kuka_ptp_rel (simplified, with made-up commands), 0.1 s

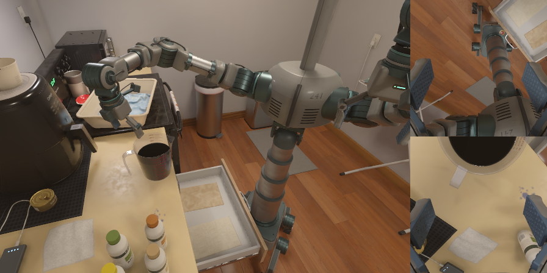R joints 134 54 -131 73 -63 104 12, 474 -467 713, -20 2 -98, 2 100 1, 96. L joints 134 32 -91 83 -55 115 -122, 422 163 908, 0 0 -100, 0 -100 0, 96. Torso joints 414. Base. Camera 878 44 1170, -69 -37 -62, -48 88 1

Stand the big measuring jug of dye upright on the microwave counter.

R: PTP_REL {A1 -2.34, A2 -0.58, A3 -0.47, A4 -4.39, A5 1.11, A6 -0.38, A7 4.30}
